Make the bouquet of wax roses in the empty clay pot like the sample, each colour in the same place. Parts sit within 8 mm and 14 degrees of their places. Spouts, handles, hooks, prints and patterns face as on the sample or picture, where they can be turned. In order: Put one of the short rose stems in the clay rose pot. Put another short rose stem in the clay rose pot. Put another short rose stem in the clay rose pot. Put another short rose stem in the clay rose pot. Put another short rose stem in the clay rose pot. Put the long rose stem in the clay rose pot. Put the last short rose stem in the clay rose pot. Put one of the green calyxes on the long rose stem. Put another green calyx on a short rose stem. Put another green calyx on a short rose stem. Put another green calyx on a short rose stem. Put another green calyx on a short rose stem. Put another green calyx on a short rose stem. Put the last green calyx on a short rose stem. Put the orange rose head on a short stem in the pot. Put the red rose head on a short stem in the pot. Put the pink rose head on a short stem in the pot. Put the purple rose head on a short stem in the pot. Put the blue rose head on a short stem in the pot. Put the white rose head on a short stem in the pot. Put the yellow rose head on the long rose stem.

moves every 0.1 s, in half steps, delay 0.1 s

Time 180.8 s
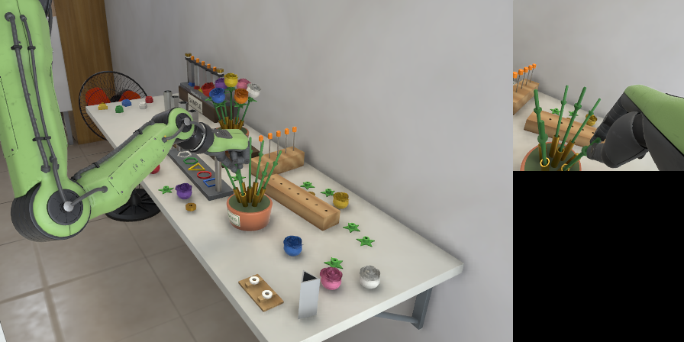C527 R490616486521592533586466538000t516539625i517554626m507545563r490543556e423592397

Rt500499500i500501500
Rt500498500i501503500
Rt500496499i500505500
Rt500494499i499512500m500499502r500499502
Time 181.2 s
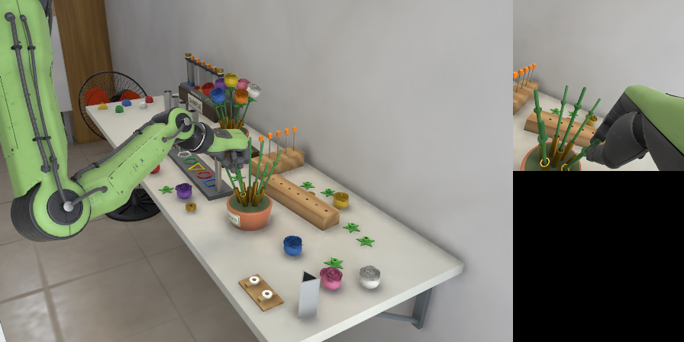C527 R490616486521592533586466538000t516537625i517554626m507545563r490543556e423592397

Rt500494499i498515500m500499506r500499505
Rt499497500i498506498m500499509r500497506
Ri499499499r500498506
Rm500500505r500499505
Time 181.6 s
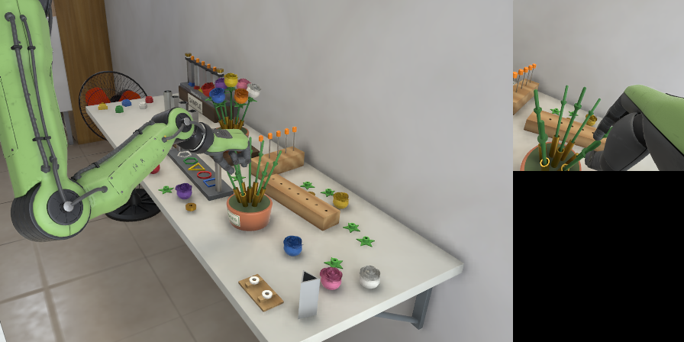C527 R490616486521592533586466538009t516531624i516566626m507543568r490541560e423592397

Rt500501500r500500504
Rm500500502
hold
hold
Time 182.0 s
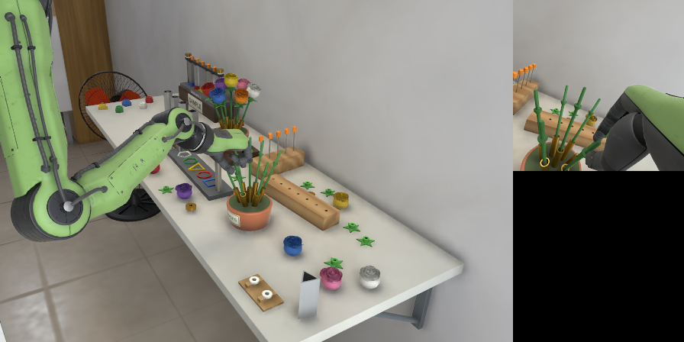C527 R490616486521592533586466538006t515532624i516562626m507543573r490540566e423592397

R496482495500502500500m499500501
R494464489501504502500
R491462489501506502500
R489470493502506503500
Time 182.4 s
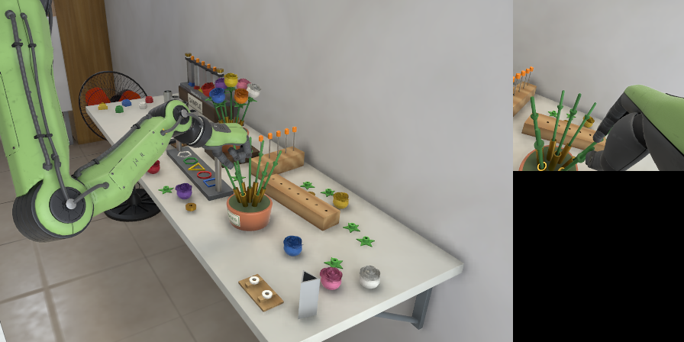C527 R489610485521592533587467536006t515532624i516562626m506543574r490540566e426590394

R492484496
hold
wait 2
Rt500499500i500502500
Rt500490502i499513502
